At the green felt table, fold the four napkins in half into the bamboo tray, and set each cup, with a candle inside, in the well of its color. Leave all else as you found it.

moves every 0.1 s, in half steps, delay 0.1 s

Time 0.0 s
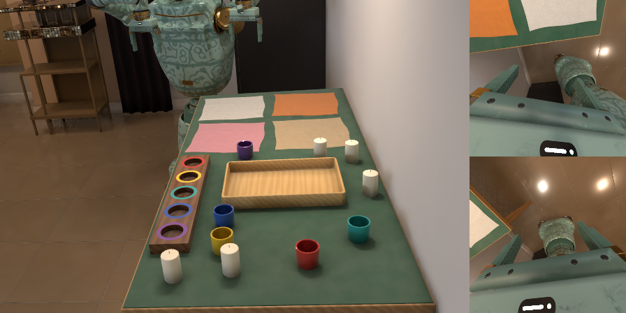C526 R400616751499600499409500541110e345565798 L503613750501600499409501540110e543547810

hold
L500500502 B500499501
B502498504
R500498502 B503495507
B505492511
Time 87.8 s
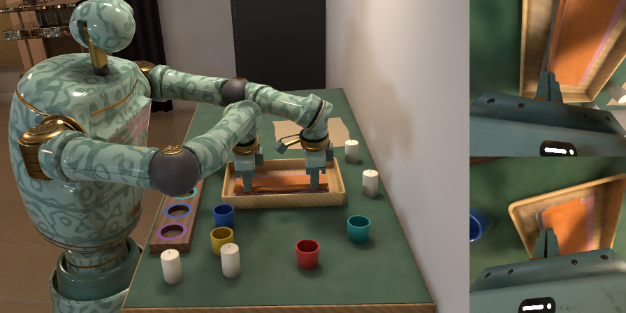C526 R496657525501598520506480598002e464602449 L538658523502598521506479598002e493608569

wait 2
R498500500500500500510 L500498500500500500510
R498498500500500500509 L500498500500500500509
hold
R500498498
R500498498500500500511 L498498500500500500511
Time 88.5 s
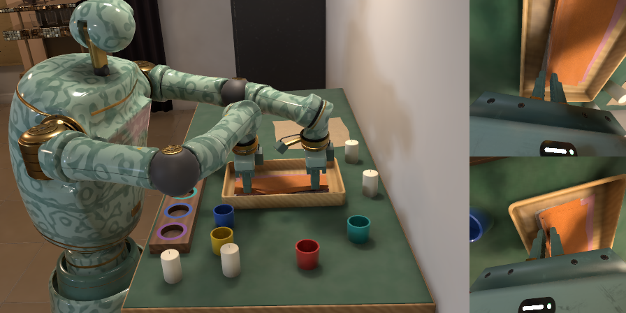C526 R496657525501598520506480598011e464602449 L538658523502598521506479598011e493608569

L498498498
R500496498498500500505 L497496496498500500514
R499492494496500501500 L499492492494500501500
R499490490492500501500 L499488490492500501500
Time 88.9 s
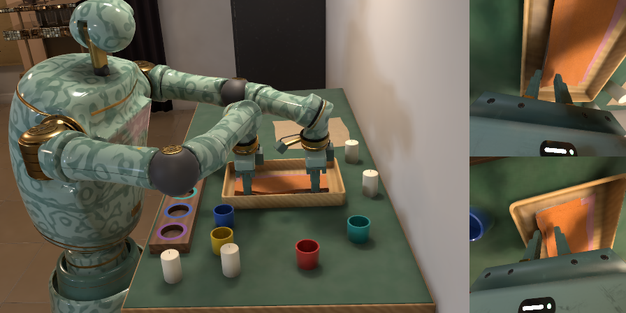C526 R496657525501598519506481598026e463602449 L538658522502598520506480598026e493608568

R498484488488500502500 L497484490488500502500
R497478490486500500507 L497478490486500500506
R497468496484500500500 L497470496484500500500
R498460500482498500500 L498460502482500502500
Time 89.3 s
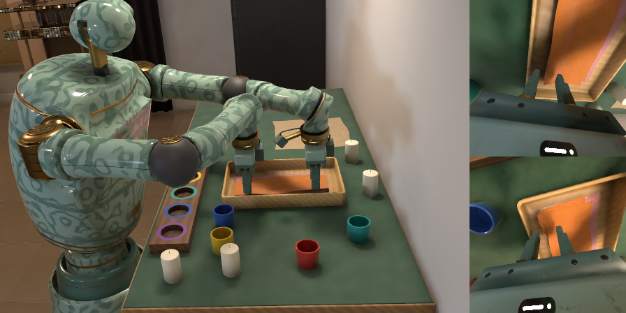C526 R496654522500599511506489599033e464597451 L538654520501599512506488599032e494607571

R500454500484494500500 L501454510484494502500
R501454496490488501500 L506452513490488499500
R504460485494480501500 L508458513494480501500
R509468475498472500500 L510470515498472500500
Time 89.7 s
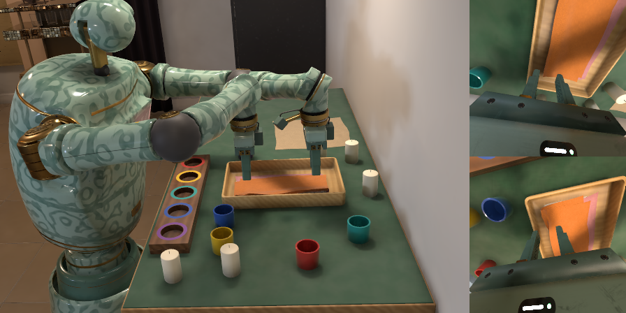C526 R496645522499600500501500600033e465587456 L539645522501600501502499600032e497604579

R514482468500468500500 L512482516500468500500
R519492463500466500500 L510492517500466500500
R521496463500464500500 L508496517500464500500
R521496465500464500500 L506496515500464500500
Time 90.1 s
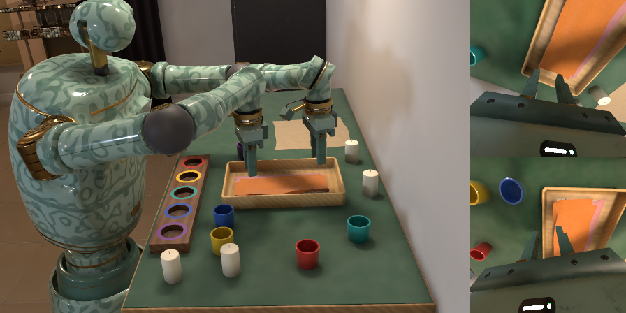C526 R500640515499600499478501597033e463583453 L542641525500600500479500598032e497601581

R524496466500464500500 L504496516500464500500
R528496466502466500500 L502498514498464500500
R530496466502466500500 L502498514498466500500
R528498468500464500500 L500496512500466500500
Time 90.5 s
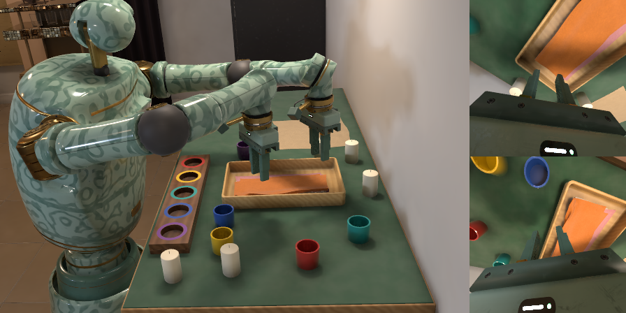C526 R505639507499600499452500588033e461582450 L543640528500600500452501588032e498599584

R530498470500464500500 L497496510500464500500
R532496469500464498500 L497496510500464500500
R532496471500464498500 L497496510500466502500
R535496473500464500500 L493496507500466502500
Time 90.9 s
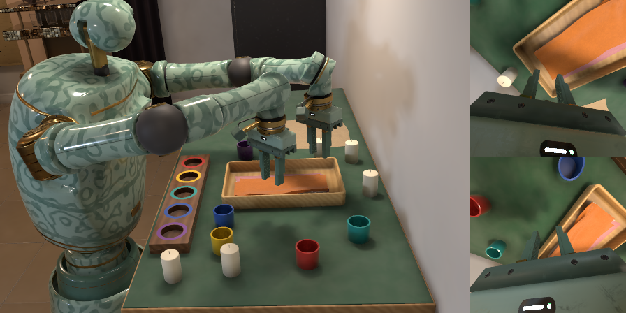C526 R512639500499600499430500572033e461581450 L543640531501600500430501572032e498598587

R535496473500464500500 L491498505500464500500
R537496475500464500500 L493498505500464500500
R537496477500466500500 L491496505500466500500
R537498479500466498500 L490496501500466500500
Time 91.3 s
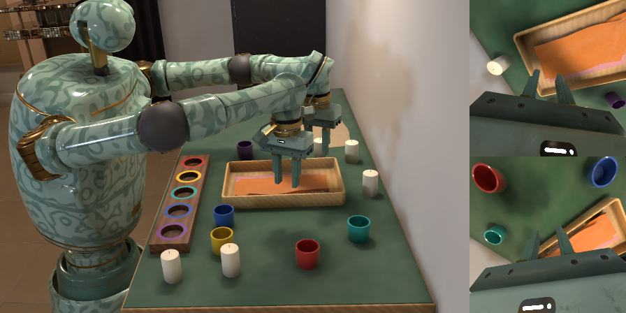C526 R520638494499600499413499550033e462581453 L542639532500600500413500550032e499597589

R538498483500466498500 L490498499500466500500
R536498483500468500500 L490498499500468500500
R527496488500476500500 L492496501498476500500
R517496494500484498500 L494496499498486500500
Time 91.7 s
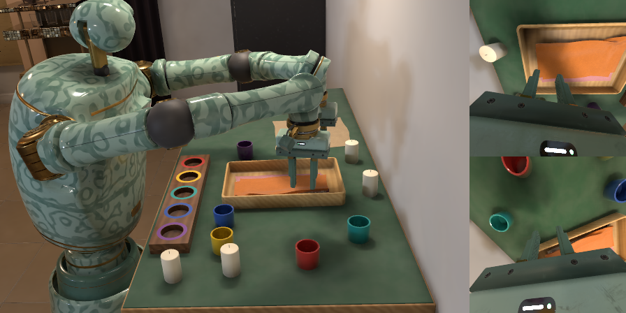C526 R529638490499600499404499526033e464582458 L540639532501600500403501526032e499595591

R508498497500492498500 L496498499500494502500
hold
L500498500500500500500
hold
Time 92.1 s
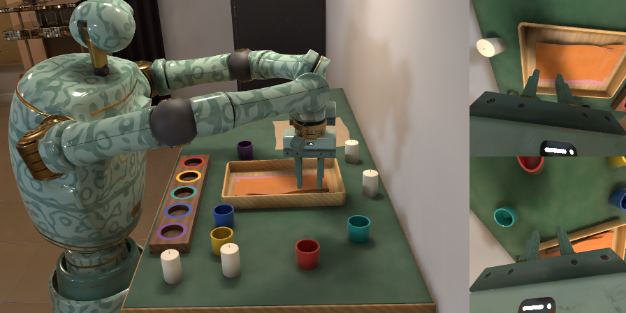C526 R531638489499600499402500519033e465582460 L539639532500600500402500520032e499594591

hold
hold
L498500500 B500502500
B499508502
B498518505
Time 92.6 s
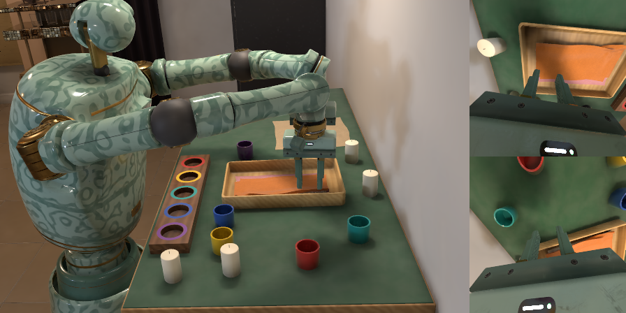C526 R531638489500600499402500519033e465582461 L539639532500600500402500520032e499594592

B497527508
B496535510
B495542511
L498498502 B494549513
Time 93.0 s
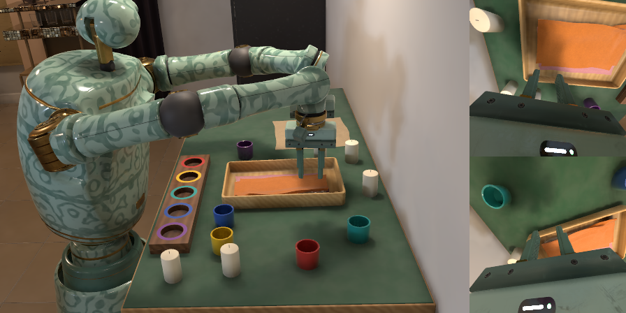C526 R534638504500600499401500517033e468582474 L541639547500600500402500517032e499594605

B493554515
B493558516
B492560517
B492562517
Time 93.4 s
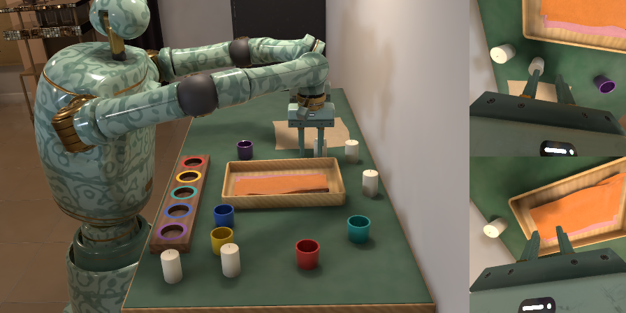C526 R538638534500600499401500513033e474582501 L544639578500600500401500513032e499594634

B492562517
B493560516
B493556515
B493552514
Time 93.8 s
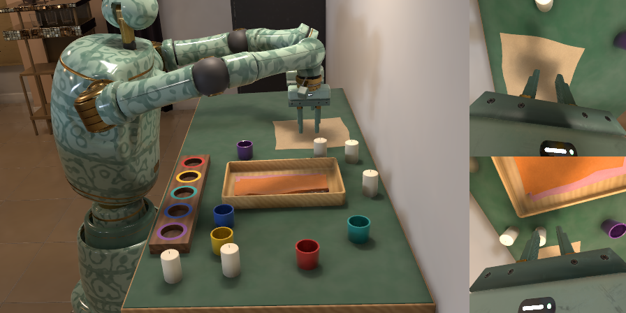C526 R542638570500600499400500507033e479582533 L545639614500600499400500508032e497594668

B494547513
B496540511
B496532509
B497523507
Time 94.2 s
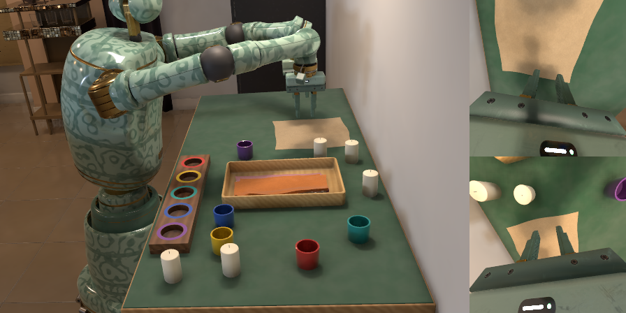C526 R543638598500600499400500503033e482582558 L544639641500600499400500504032e495594693

B498515504
hold
hold
hold
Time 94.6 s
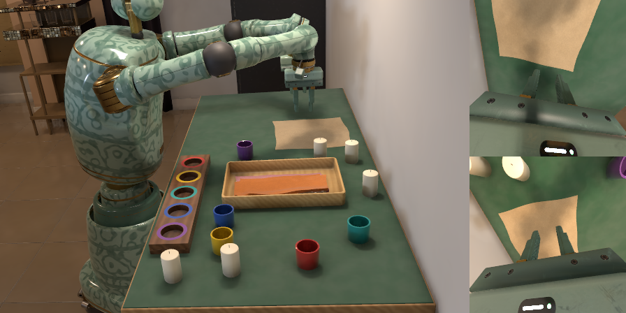C526 R543638607500600499400500502033e483582567 L544639651500600499400500503032e493594702

hold
hold
hold
hold
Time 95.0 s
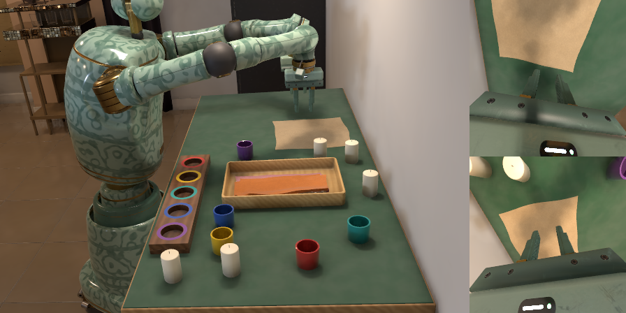C526 R543638607500600499400500502033e483582567 L544639650500600500400500503032e493594702

R502506500 L502506498
R504514499500500500504 L506514497500500500505
R510528497 L509526495
R516538496 L515536494
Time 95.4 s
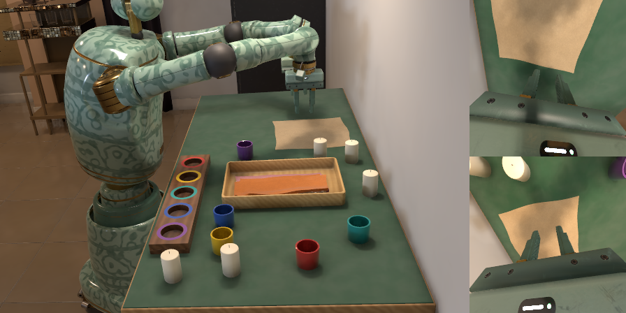C526 R544640606500600499400500502036e483584567 L544640650500600500400500503034e494595701

R518548496 L519548493
R518552496 L519554491
R516552496 L517552492500500498500
R514550498 L513546494
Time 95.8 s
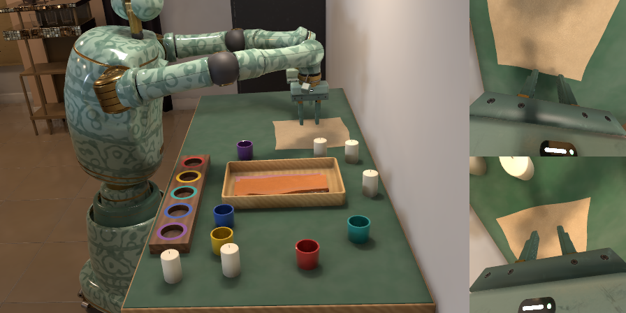C526 R547650605499600499400499502037e485590570 L548651648499600500400499503037e494601696

R510542499 L510540499
R504532499 L506532499
R502520500 L504520499
R500512500 L500512500
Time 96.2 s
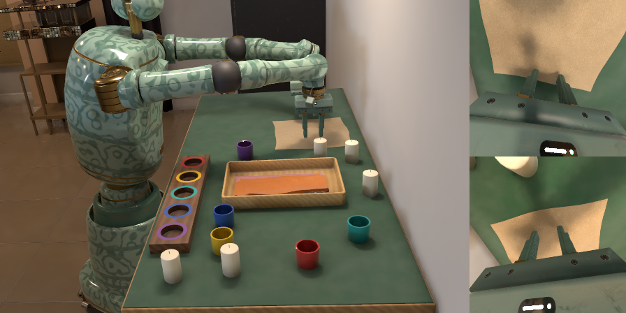C526 R550660605499600499400499502037e486597573 L551660648500600500400500503037e494607693

hold
L500500500
hold
hold
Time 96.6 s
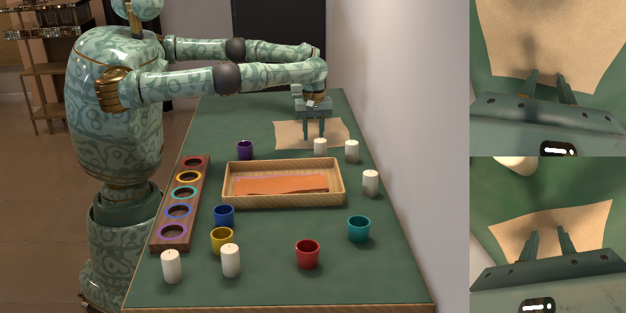C526 R550661605500600499400500502037e486598573 L551662648500600500400500502037e494608692

R500500500 L498502500
R500504500 L498504500
R498508500 L498508500
R500512500500500498500 L496512501
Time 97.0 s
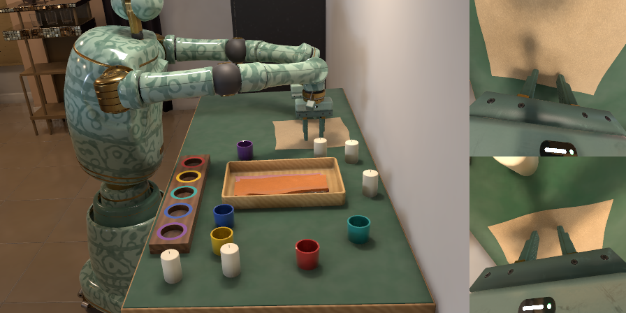C526 R550662605500600499400500502037e486598574 L551663647500600500400500502037e494608692

R500512500502500498500 L496514501
R498512500 L498514500
R498510500 L498510500
R500506500 L498506500
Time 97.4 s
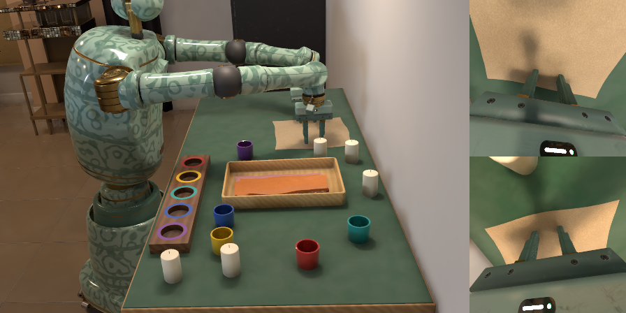C526 R550665605500600500400500502037e486600573 L551666648500600500400500502037e493610693

hold
R498506500500500500500
hold
hold
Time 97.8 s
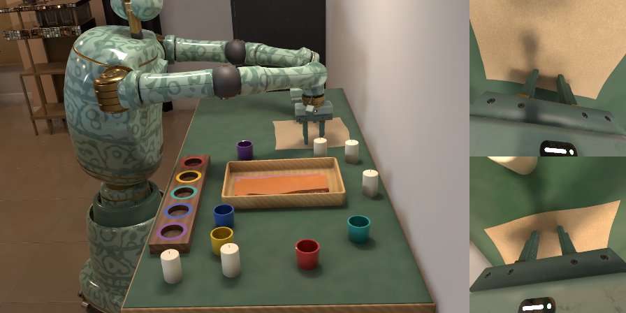C526 R550665605501600500400501502037e486600573 L550666648500600500400500502037e493610693

R500506500500500500494 L498504500500500500495
hold
hold
hold
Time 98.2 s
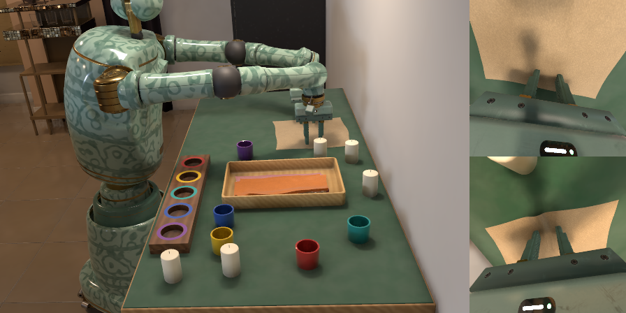C526 R550665605501600500400501502031e486600573 L550666648500600500400500502032e493610693

R500506500500500500496 L502504500500500498495
hold
hold
R500506500500500500494 L500504502500500500495
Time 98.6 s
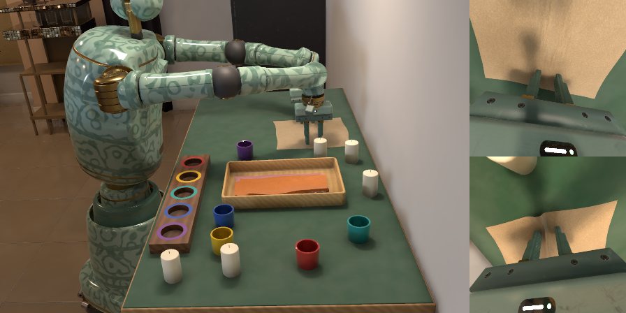C526 R550665605501600500400501502028e486600573 L550666647500600499400500502027e493610693

hold
hold
R500506500500500500495 L502504502502500500496
hold
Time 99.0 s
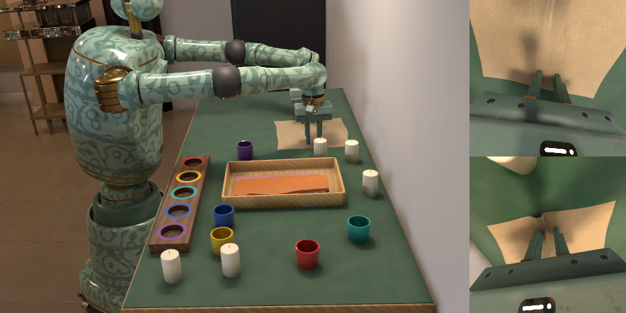C526 R550665605501600500400501502023e486600573 L550666647500600499400500503023e493610693

hold
hold
R500506500500500500495 L502504502500500498494
hold
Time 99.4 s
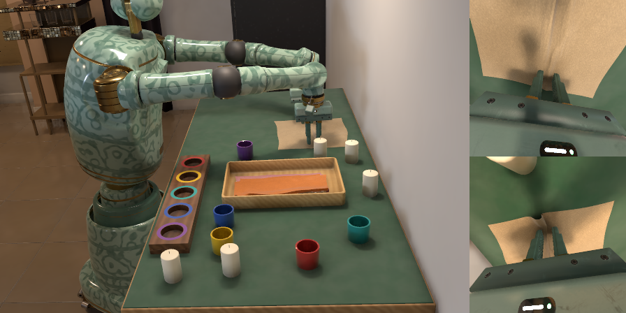C526 R550665605501600500400501502018e486600573 L550666648499600500400499503019e493610692

hold
hold
R500506502500500500494 L500504502500500500495
hold
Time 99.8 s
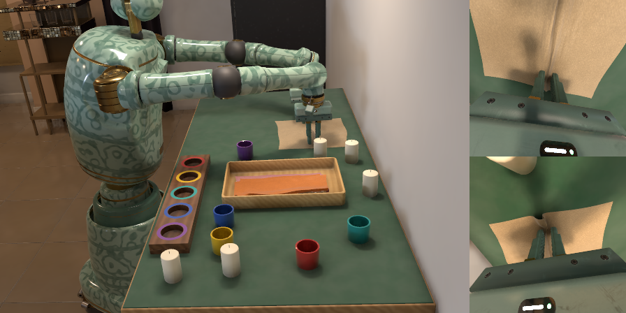C526 R550665605501600500400501502007e486600572 L550666648500600500400500503007e493610693

hold
hold
R500506500500500500495 L502504502500500500495
hold
hold
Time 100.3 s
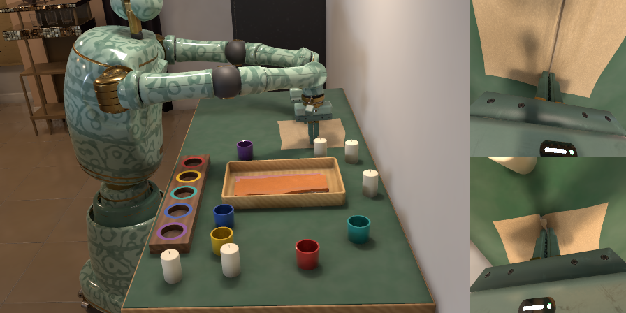C526 R550665605501600500400501502002e486600573 L550666648500600500400500503002e493610693

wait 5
R500502500 L500502502
R500498500 L500496502
R500490500 L500488502
R498480500 L498480500
R496470501 L496470501
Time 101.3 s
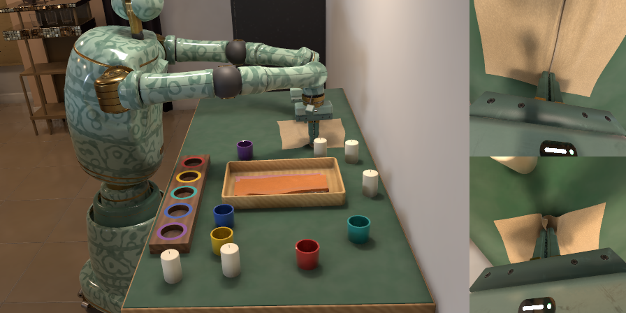C526 R550664605501600500400501502002e486600572 L550665648500600500400500503002e494610693

R496466501 L496466501
R496464501500500502500 L498464500
R496464501 L498464500
R496462501 L496462501
